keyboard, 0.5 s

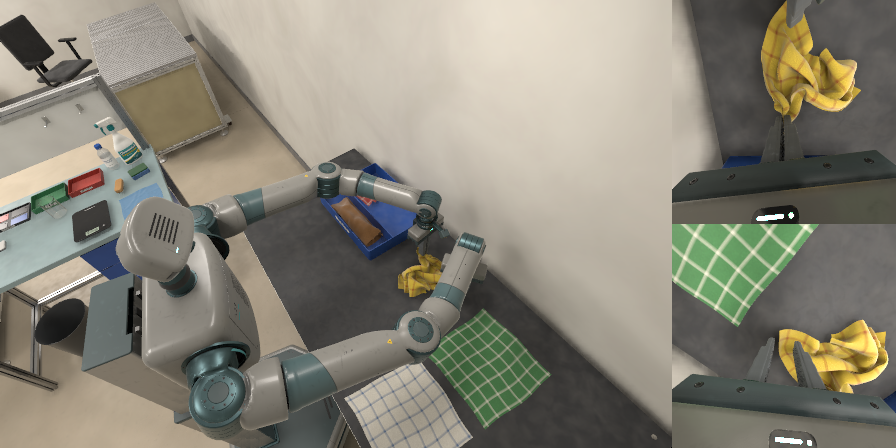R 268 1108 577, -1 100 1, -91 -1 42, 35. L 179 1090 735, 0 100 0, -78 0 -63, 3. Base. Camera 1150, -10 77 63, 99 13 0

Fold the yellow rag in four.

R> d1 f21 w4 q2 L> z2
